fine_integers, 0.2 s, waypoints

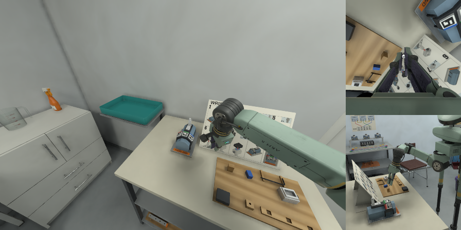R 669 -16 943, 32 -1 -95, 76 60 25, 4. Base. Camera 239 33 1360, 79 31 -53, 37 -93 0
66941,-1625,94323,12745,25354,1903,447,0,0,0

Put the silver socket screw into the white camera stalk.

69961,2030,95169,8872,27027,1578,33,-1,-2,-2
